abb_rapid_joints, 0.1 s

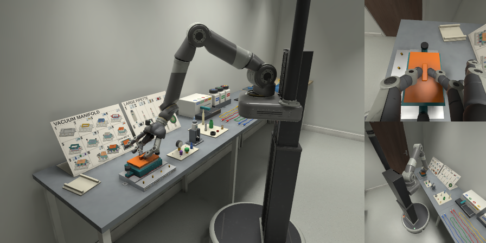R joints -22 54 -9 111 -50 -48 126, 613 296 906, 32 63 -71, 90 -45 1, 8, tips 0 -18 175, 30 106 171, 0 14 178, -30 100 174. Torso joints 883. Base. Camera 171 1300 1467, 22 -91 -34, -97 -23 -1
MoveAbsJ [-22.5,53.7,-8.8,110.9,-50.0,-48.1,126.1], vmax, fine, tool0;
g_MoveTo 8.2;
Set_thumb [0.0,-17.9,174.9];
Set_index [30.3,106.3,171.5];
Set_middle [0.0,13.6,177.5];
Set_ring [-30.3,100.2,174.5];
Set_torso [883.3];
Set_base [0.0,0.0,0.0];

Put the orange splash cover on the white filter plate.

MoveAbsJ [-22.4,54.4,-8.6,110.6,-49.5,-48.2,125.5], vmax, fine, tool0;
g_MoveTo 0.0;
Set_thumb [0.0,-5.2,169.7];
Set_index [30.3,108.1,170.6];
Set_middle [0.0,-6.2,168.3];
Set_ring [-30.3,99.8,174.6];
